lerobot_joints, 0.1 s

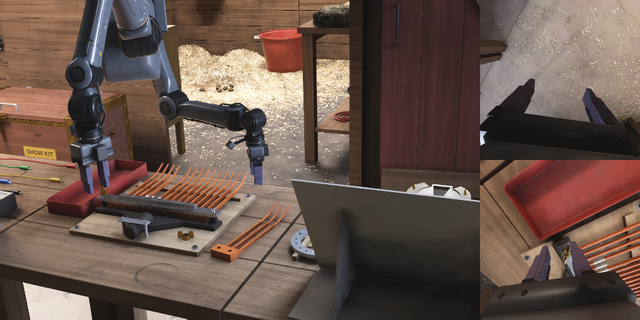R joints 7 139 -116 123 11 17 121, -90 -599 933, 0 0 -100, 73 68 0, 40. L joints 10 -9 -41 80 -5 -94 47, 386 -72 699, 0 0 -100, 0 100 0, 94. Torso joints 397. Base. Camera 143 -2182 1561, 8 93 -35, 99 -11 -6
{"right_j1.pos": 6.7, "right_j2.pos": 139.2, "right_j3.pos": -116.0, "right_j4.pos": 123.1, "right_j5.pos": 10.7, "right_j6.pos": 16.5, "right_j7.pos": 120.5, "right_grip.pos": 43, "left_j1.pos": 9.7, "left_j2.pos": -8.9, "left_j3.pos": -40.8, "left_j4.pos": 80.4, "left_j5.pos": -5.2, "left_j6.pos": -93.6, "left_j7.pos": 46.7, "left_grip.pos": 100, "t1.pos": 396.9, "forward.pos": 0.0, "left.pos": 0.0, "turn_left.pos": 0.0}

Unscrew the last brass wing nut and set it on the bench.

{"right_j1.pos": 6.2, "right_j2.pos": 139.3, "right_j3.pos": -115.3, "right_j4.pos": 123.6, "right_j5.pos": 10.8, "right_j6.pos": 16.1, "right_j7.pos": 121.5, "right_grip.pos": 43, "left_j1.pos": 9.9, "left_j2.pos": -9.0, "left_j3.pos": -40.7, "left_j4.pos": 80.1, "left_j5.pos": -5.2, "left_j6.pos": -93.5, "left_j7.pos": 46.7, "left_grip.pos": 100, "t1.pos": 396.9, "forward.pos": 0.0, "left.pos": 0.0, "turn_left.pos": 0.0}
